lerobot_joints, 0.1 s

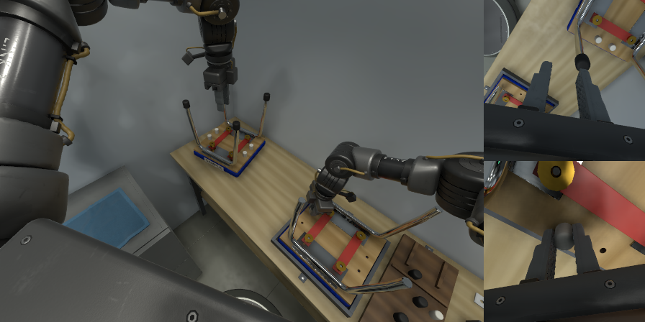R joints 79 12 -112 79 -64 -6 50, 528 -124 71, 0 0 -100, -95 -30 0, 20. L joints 123 21 -126 80 -72 34 -125, 601 250 410, 0 -1 -100, 100 -2 0, 29. Torso joints 820. Base. Camera 124 25 752, 61 21 -76, 32 -95 0
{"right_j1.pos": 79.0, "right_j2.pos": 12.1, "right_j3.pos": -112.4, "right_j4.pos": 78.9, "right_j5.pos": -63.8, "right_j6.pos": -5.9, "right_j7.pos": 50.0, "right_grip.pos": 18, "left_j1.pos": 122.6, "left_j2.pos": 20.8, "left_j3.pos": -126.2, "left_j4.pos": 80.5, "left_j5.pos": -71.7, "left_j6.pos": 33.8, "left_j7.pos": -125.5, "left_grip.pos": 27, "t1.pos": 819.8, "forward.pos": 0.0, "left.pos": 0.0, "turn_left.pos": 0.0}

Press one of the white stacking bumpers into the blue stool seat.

{"right_j1.pos": 77.5, "right_j2.pos": 11.6, "right_j3.pos": -113.0, "right_j4.pos": 76.7, "right_j5.pos": -62.5, "right_j6.pos": -6.2, "right_j7.pos": 48.5, "right_grip.pos": 0, "left_j1.pos": 122.4, "left_j2.pos": 20.6, "left_j3.pos": -126.4, "left_j4.pos": 79.9, "left_j5.pos": -71.7, "left_j6.pos": 34.0, "left_j7.pos": -125.8, "left_grip.pos": 27, "t1.pos": 819.7, "forward.pos": 0.0, "left.pos": 0.0, "turn_left.pos": 0.0}
